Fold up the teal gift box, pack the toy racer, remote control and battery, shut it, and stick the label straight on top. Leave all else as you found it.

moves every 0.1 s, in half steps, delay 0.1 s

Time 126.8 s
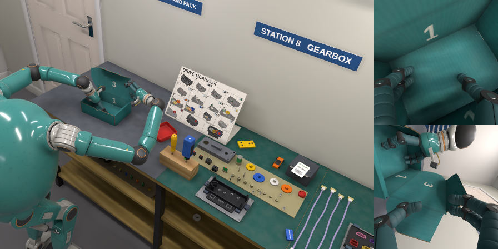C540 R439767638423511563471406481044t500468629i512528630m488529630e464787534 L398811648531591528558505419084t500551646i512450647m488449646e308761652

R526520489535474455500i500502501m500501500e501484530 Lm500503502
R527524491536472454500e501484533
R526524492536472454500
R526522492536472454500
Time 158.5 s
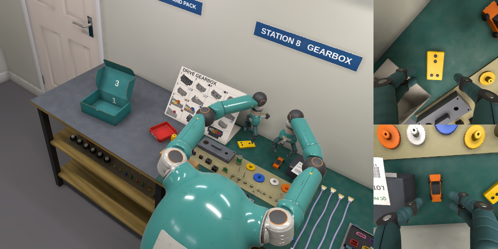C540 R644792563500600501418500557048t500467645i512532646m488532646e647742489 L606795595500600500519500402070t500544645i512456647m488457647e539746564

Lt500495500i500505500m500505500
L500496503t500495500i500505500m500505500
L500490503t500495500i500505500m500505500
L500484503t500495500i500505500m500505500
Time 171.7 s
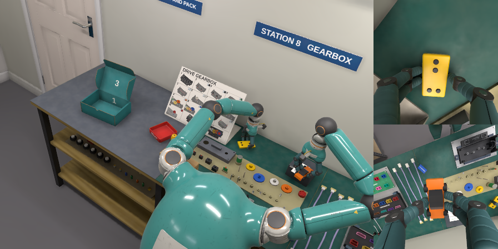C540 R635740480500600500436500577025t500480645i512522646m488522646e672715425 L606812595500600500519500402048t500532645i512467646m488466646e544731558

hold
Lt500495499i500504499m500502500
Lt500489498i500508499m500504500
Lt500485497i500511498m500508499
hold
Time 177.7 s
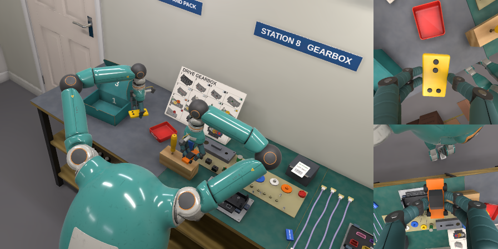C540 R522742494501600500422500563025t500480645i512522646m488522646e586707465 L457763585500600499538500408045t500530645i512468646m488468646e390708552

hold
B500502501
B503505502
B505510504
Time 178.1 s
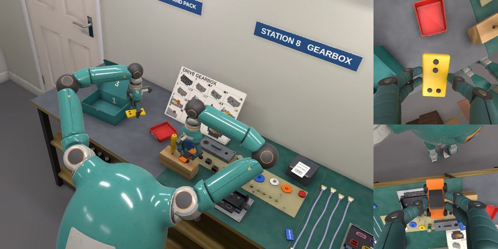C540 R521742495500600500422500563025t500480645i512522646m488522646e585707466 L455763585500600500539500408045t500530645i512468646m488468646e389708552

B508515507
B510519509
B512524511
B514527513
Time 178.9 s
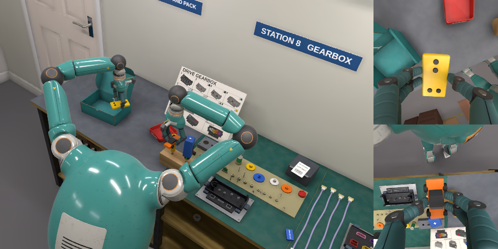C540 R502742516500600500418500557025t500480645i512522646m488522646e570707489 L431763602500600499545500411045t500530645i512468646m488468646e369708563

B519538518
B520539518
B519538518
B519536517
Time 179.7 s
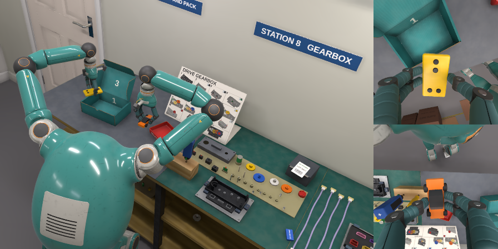C540 R470742548500600500413500548025t500480645i512522646m488522646e538707530 L390763626500600499554499416045t500530645i512468646m488468646e330708582

B512522511
B509518508
B507514506
B505509504
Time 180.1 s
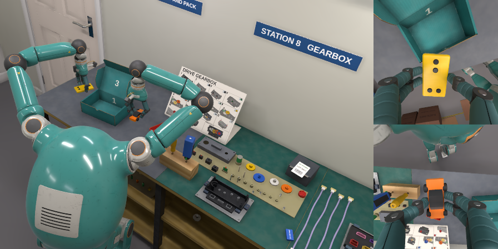C540 R461742555500600500411500546025t500480645i512522646m488522646e529707540 L379763631500600499556499417045t500530645i512468646m488468646e320708585

hold
hold
hold
hold
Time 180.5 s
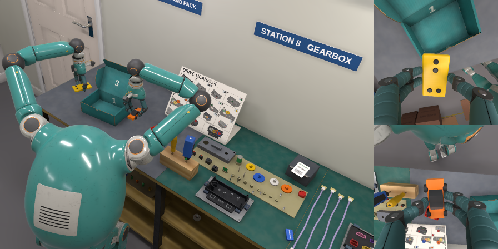C540 R460742556500600500411500546025t500480645i512522646m488522646e528707541 L378763632500600499556500417045t500530645i512468646m488468646e319708586

hold
hold
Rt500511496m500489496
hold
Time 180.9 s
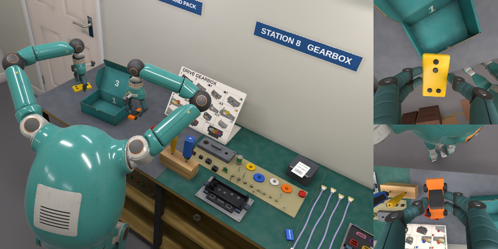C540 R460742556500600500411500546025t500480645i512522646m488522646e529707541 L378763632500600499556500417045t500530645i512468646m488468646e319708586

hold
L519532523501510499500
L540566547506520497500
L553590563506526497500
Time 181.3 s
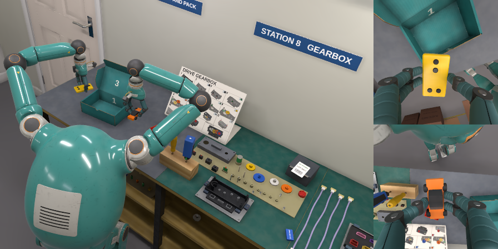C540 R460742556500600500411500546025t500479645i512521646m488521646e529707541 L382770637501600501550500414045t500530645i512468646m488468646e323710589

L557594568509528497500
L554590565509526497500e559538544
L544576555507522499500
L526546533504514499500
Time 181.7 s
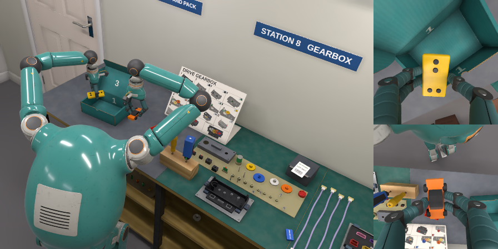C540 R460742556500600500411500546025t500479645i512521646m488521646e529707541 L392787649502600505535504406045t500530645i512468646m488468646e332717597

L510516513
hold
L499500499501500499500
hold
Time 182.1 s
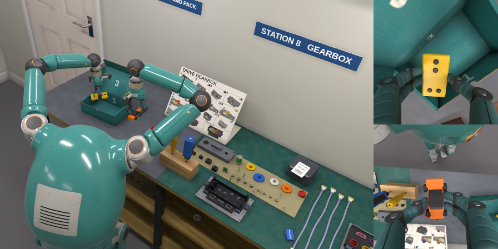C540 R460742556500600500411500546025t500479645i512521646m488521646e529707541 L394791651503600506531505405045t500530645i512468646m488468646e337720600

hold
L501528504496500501500
L503556509491500505500
L503568509493500504500
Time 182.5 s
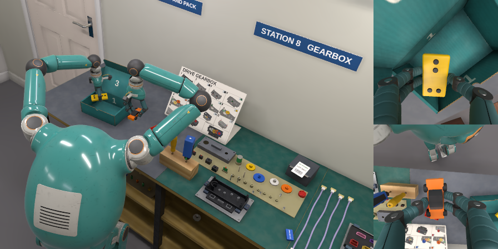C540 R460742556500600500411500546025t500479645i512521646m488521646e529707541 L394795652502600504531503405045t500530645i512468646m488468646e337721600

L503558506
L500550500
L500544500500500500500
L500534500
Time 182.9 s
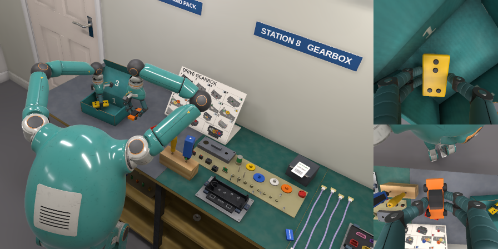C540 R460742556500600500411500546025t500479645i512521646m488521646e529707541 L394808653501600502531501405045t500530645i512468646m488468646e340729604

L500526500e506506503
L500512500
hold
hold
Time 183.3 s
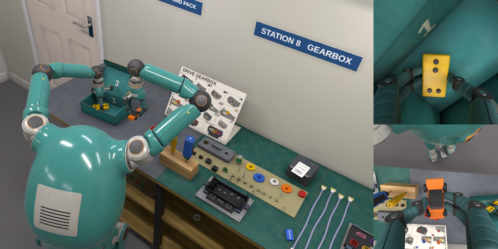C540 R460742556500600500411500546025t500479645i512521646m488521646e529707541 L394811653501600502531501405045t500530645i512468646m488468646e341730604

hold
Lt500494499i500505499m500506499
Lt500499500i500501500m500500501
L500498500t500501500i500498500m500498500
L500494500t500503500i500497500m500497500
L500474500t500504500i500496500m500496500
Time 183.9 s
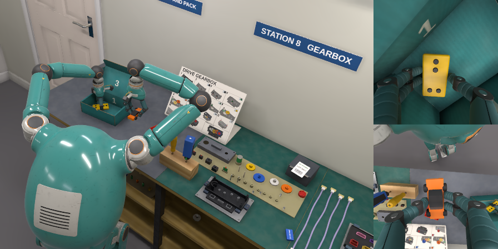C540 R460742556500600500411500546025t500479645i512521646m488521646e528707541 L394811653501600502531501405048t500532645i512466647m488466647e341730604

L500454500t500508500i500494500m500494500
L499444499i500496500m500497500
L500442497m500498500
L497436494504500499500
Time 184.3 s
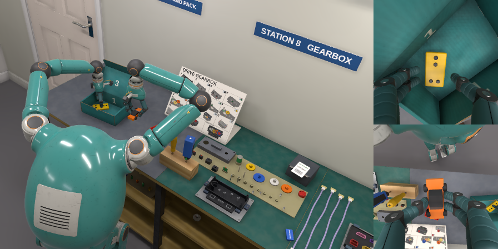C540 R460742556500600500411500546025t500479645i512521646m488521646e528707541 L394800653501600502531501405061t500539645i512461646m488461647e339725602

L496434490509500497500
L495456491507500496500
Rt500512496i500489496m500490497
hold
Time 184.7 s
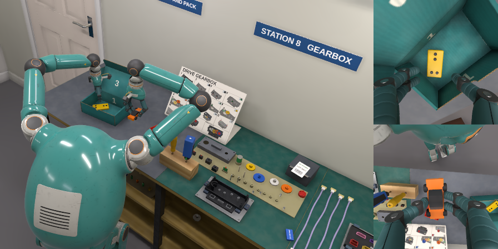C540 R460742556500600500411500546025t500479645i512521646m488521646e528707541 L393790651504600506531505405061t500540645i512461646m488461647e335720600

L501502501
L497500497500494500500t500502500i500498500m500498500
L476492487497472500500e483484488
R497502506500498500500 L451482481496448499500t500502500e465476478
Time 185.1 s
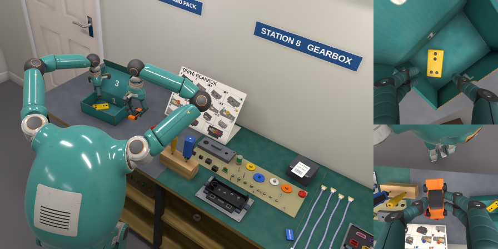C540 R460742556500600500411500546025t500479645i512521646m488521646e529707541 L393791651503600506535505406063t500541645i512460646m488460647e335720599

R482520534500492500500 L434478489494434497500
R463538566501484499500 L422480506493430498500
R452552591501476499500 L412480527494428500500
R449558599501472499500e451524573 L406482541494426500500
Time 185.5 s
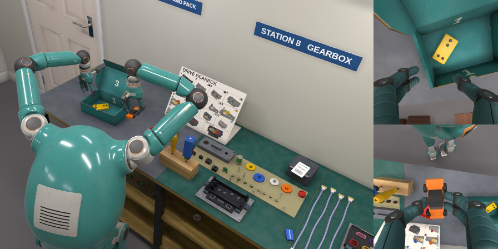C540 R455747566501600501408501538025t500479645i512521646m488521646e525709547 L378786650502600504575501433065t500542645i512459646m488460647e327717595

R447562601504470499500 L400482549494426500500
R447560601504470499500 L400484549496428501500
R447564604504470499500 L403486538496430501500e490502496
R447562604504470499500 L416486525497436503500
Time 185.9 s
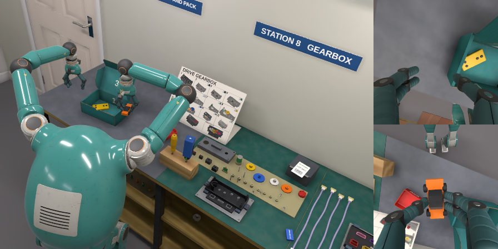C540 R444760587502600501401501517025t500479645i512521646m488521646e514715563 L357782660501600501598499482065t500542645i512459646m488460647e322718593

R449560602504470499500 L450490512499462501500
R450562604504470499500 L483498503
R451560605504472499500e430536540
R451558605503472497500e420532535 L503500500501500501500
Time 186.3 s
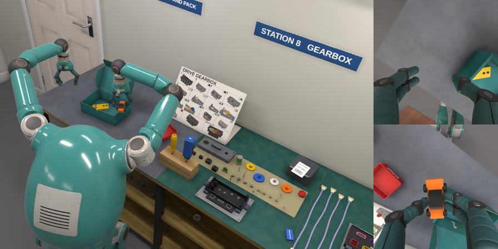C540 R433773610502600503400502495025t500479645i512521646m488521646e500724575 L348781662500600500600500506065t500542645i512459646m488460647e321718593

R451554605504472496500
R451552602506474497500
R456550598504476499500
R462542587503480500500 L500500500
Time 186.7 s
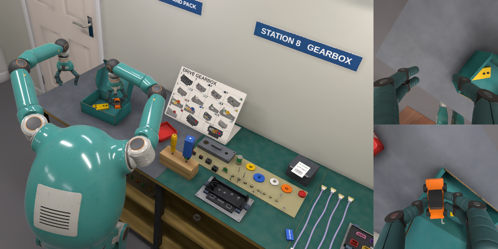C540 R422786634503600505404504474025t500479645i512521646m488521646e476735583 L348781662500600500600500506065t500542645i512459646m488460647e321718593

R476524553503488500500
hold
R501498504
hold
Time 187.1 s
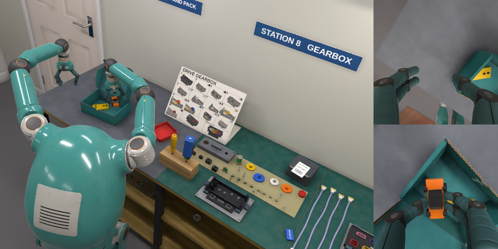C540 R419789641503600506405505469025t500479645i512521646m488521646e467737584 L348781662500600500600500506065t500542645i512459646m488460647e321718593

Ri500490497
hold
hold
R500526506496500501500
R500554511491500503500
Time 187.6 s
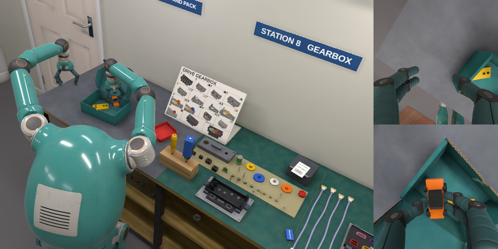C540 R419790642503600506405504469025t500479645i512521646m488521646e468737584 L348781662500600500600500506065t500542645i512459646m488460647e321718593

R498566510493500504500
R500558506
R501550501e499520504
R500542500
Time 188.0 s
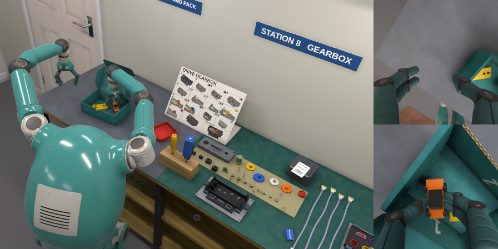C540 R419804643501600502405501469025t500479645i512521646m488521646e465746585 L348781662500600500600500506065t500542645i512459646m488460647e321718593

R500532500
R500526500
R500514500
hold
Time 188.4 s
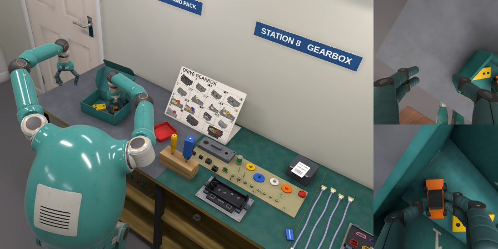C540 R419809643501600502405501469025t500479645i512521646m488521646e465748585 L348781662500600500600500506065t500542645i512459646m488460647e321718593

hold
R500498500t500510497i500493498m500493498
R500496500t500503499i500498499m500498499
Rt500499500i500501500m500501500
R500494500t500498500i500502500m500502500
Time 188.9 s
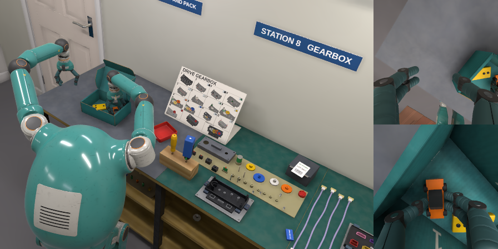C540 R419809643501600502405501469026t500478646i512522646m488522646e466748585 L348781662500600500600500506065t500542645i512459646m488460647e321718593

R500476500t500497500i500503500m500503500
R500454500t500496500i500504500m500504500
R500444500t500493500i500505500m500505500
R499442499
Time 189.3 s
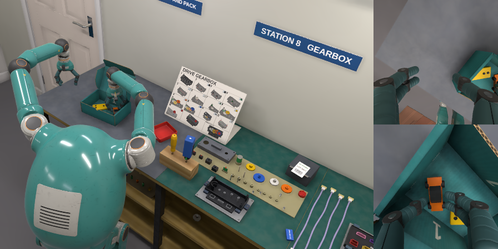C540 R419801643501600502405501469036t500473646i512526646m488526646e465744584 L348781662500600500600500506065t500542645i512459646m488460647e321718593

R497438494503500497500i500503500
R496436490509500495500
R497458491
hold
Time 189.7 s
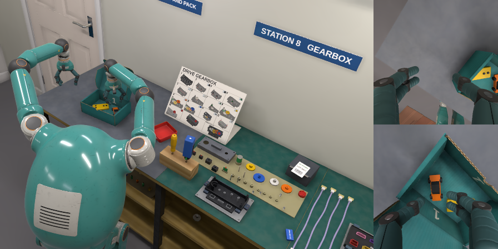C540 R418789642503600506405505469042t500470646i512529646m488529646e466738584 L348781662500600500600500506065t500542645i512459646m488460647e321718593

hold
hold
R512482463t500498500i500502501m500502501e547476497 L476480478
R530462430 L450460457
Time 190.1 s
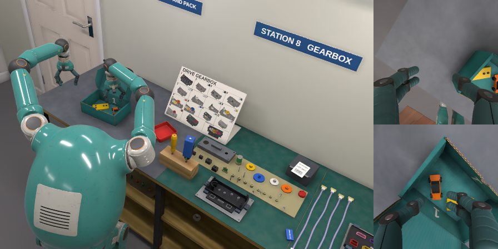C540 R418789641503600506405505469042t500470646i512529646m488529646e466738584 L348781662500600500600500506065t500542645i512459646m488460647e321718593

R564444428i500502500m500502500 L432442438
R593436449 L428440434
R615434481 L429444438
R626436504e587470466 L436450445
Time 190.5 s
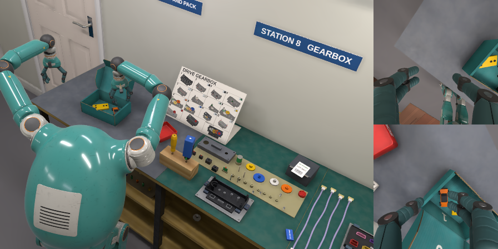C540 R437775628503600507405505469046t500468646i512531647m488531647e492729579 L331767648500600501600500506065t500542645i512459646m488460647e303715578

R627442514 L462468467
R627442517 L486488488
R617446506
R602452493
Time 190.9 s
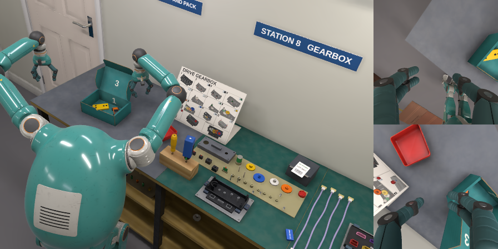C540 R460764630503600506405505469046t500468646i512531647m488531646e504725573 L326763643500600500600500506065t500542645i512459646m488460647e300716574

R562470490
R523490495
hold
hold
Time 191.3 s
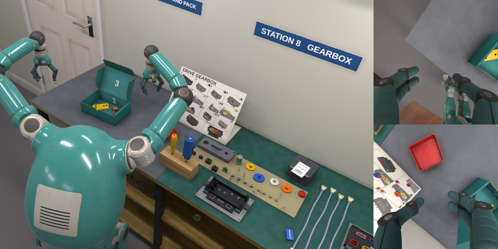C540 R471759629503600506405505469046t500468646i512531647m488531646e511723568 L326763643500600500600500506065t500542645i512459646m488460647e300716574

hold
hold
B500499499
B499495495
B497490488
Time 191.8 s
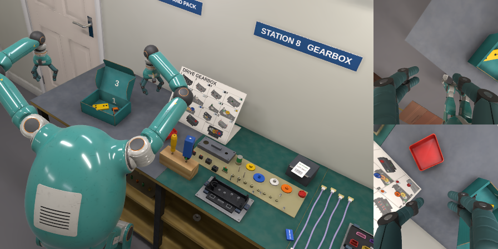C540 R472759628504600506405505469046t500468646i512531647m488531646e512723568 L327763644500600500600500505065t500542645i512459646m488460647e301716575

B495484482
B494479476
B493475471
B492471466
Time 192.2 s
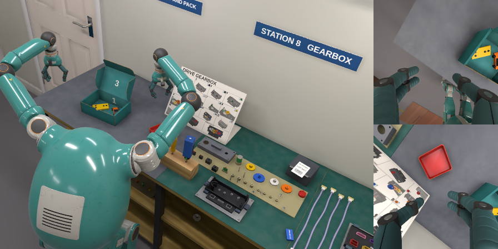C540 R486759621504600506403505475046t500468646i512531647m488531646e521723560 L342763645500600500600500500065t500542645i512459646m488460647e310716577

B491468463
B490466460
B489464458
B489464458
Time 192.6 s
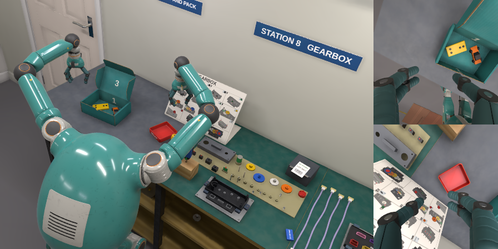C540 R513759604504600505401505486046t500468646i512531647m488531646e540723541 L373763644500600500599500488065t500542645i512459646m488460647e332716580

B489464459
B490466460
B491468462
B492471466
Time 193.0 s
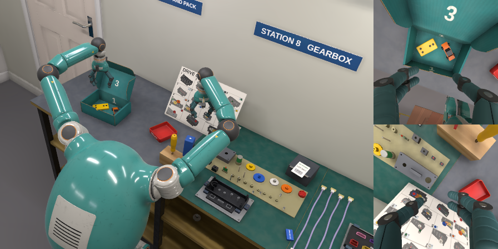C540 R543759580505600505400505499046t500468646i512531647m488531646e562723511 L409763639500600500597500475065t500542645i512459646m488460647e363716581

B493475471
B494479476
B495484482
B497490488
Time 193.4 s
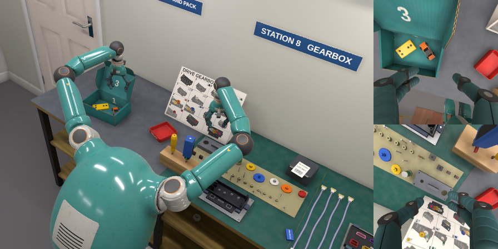C540 R557759566505600504400505506046t500468646i512531647m488531646e570724497 L427763634500600500595500468065t500542645i512459646m488460647e376716580

hold
hold
hold
hold
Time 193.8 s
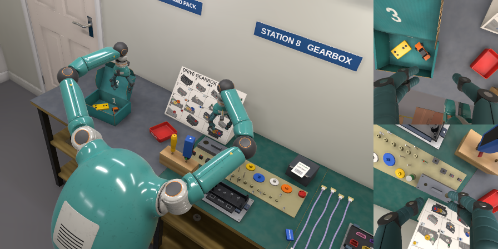C540 R559759564505600504400505508046t500468646i512531647m488531646e573724492 L431763633500600500594500467065t500542645i512459646m488460647e380716579

hold
hold
hold
R526510464
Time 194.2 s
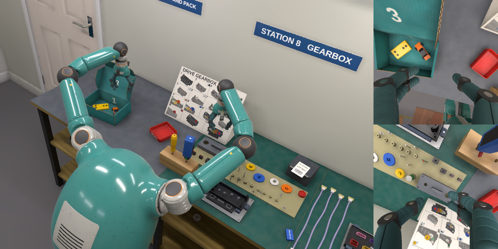C540 R559759564505600504400505508046t500468646i512531647m488531646e573723493 L431763633500600500594500467065t500542645i512459646m488460647e380716579

R557522426499500501500
R574528404
R573528402500502503500e550514393
R575528400499502501500e542514390
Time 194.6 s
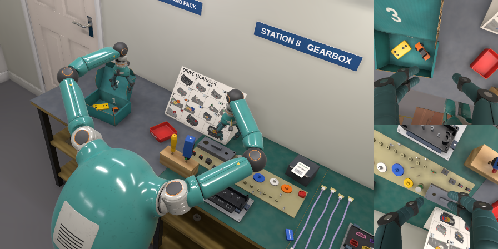C540 R570764548505600504400505508046t500468646i512531647m488531646e581727480 L431763633500600500594500467065t500542645i512459646m488460647e380716579

R577530398e532514389
R577530398497500503500e522514390
R577530395e512508391
R577530398
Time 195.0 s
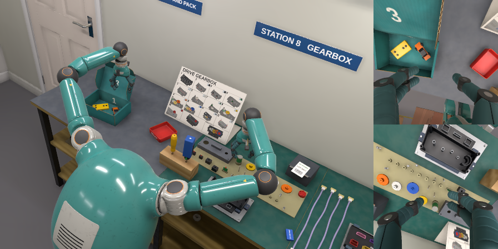C540 R588771523503600503400503509046t500468646i512531647m488531646e588730450 L431763633500600500594500467065t500542645i512459646m488460647e380716579

R577530395499502501500
R577530395
R577530398497502500500
R578530397
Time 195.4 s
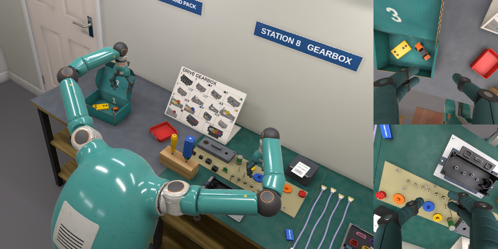C540 R604778501502600502400502510046t500468646i512531647m488531646e586731428 L431763633500600500594500467065t500542645i512459646m488460647e380716579

R577530398499500501500
R577530395499500501500
R577530395497502500500
R575530397497502500500
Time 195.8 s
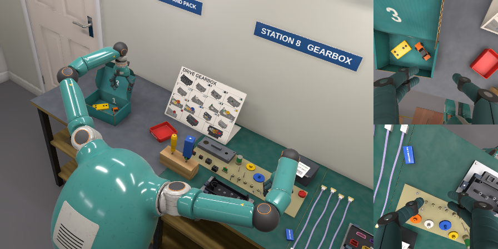C540 R620784478501600501401501510046t500468646i512531647m488531646e581729415 L431763633500600500594500467065t500542645i512459646m488460647e380716579

R571530401
R570528405499500501500
R562524415
R538514447
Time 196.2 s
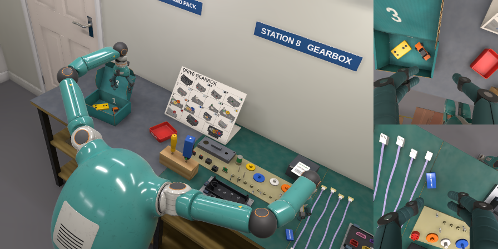C540 R633790460499600501401499511046t500468646i512531647m488531646e578728411 L431763633500600500594500467065t500542645i512459646m488460647e380716579

R513504482499500499500
hold
hold
hold
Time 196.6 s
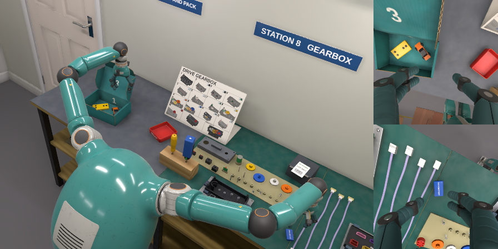C540 R636791456500600500401500511046t500468646i512531647m488531646e578728411 L431763633500600500594500467065t500542645i512459646m488460647e380716579

hold
R499500501
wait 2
R501500501
hold
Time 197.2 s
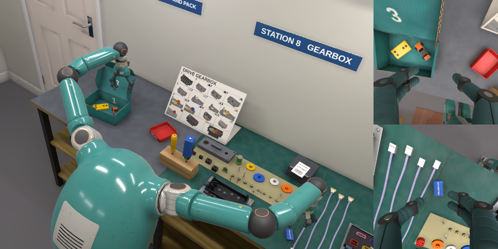C540 R636791456500600500401500511046t500468646i512531647m488531646e578728411 L431763633500600500594500467065t500542645i512459646m488460647e380716579

hold
R493536510
R487572518
R490578518500502500500
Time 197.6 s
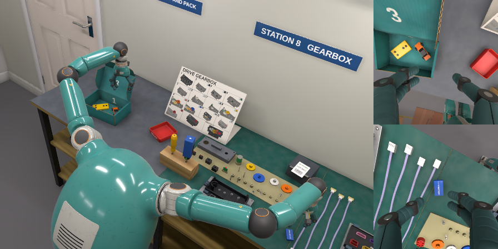C540 R635796458500600500401500511046t500468646i512531647m488531646e579729412 L431763633500600500594500467065t500542645i512459646m488460647e380716579

R494564511
R497552506
R499542501
R500524500
